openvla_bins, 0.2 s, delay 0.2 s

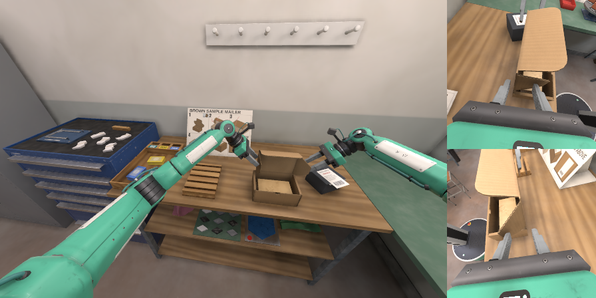R 387 71 673, -70 52 48, 15 -56 82, 45. L 150 50 695, 70 64 32, -13 55 -82, 48. Base. Camera 593, 0 -83 -56

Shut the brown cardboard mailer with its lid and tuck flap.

115 123 130 128 128 128 123 129 128 128 128 127 128 119 128 128 128
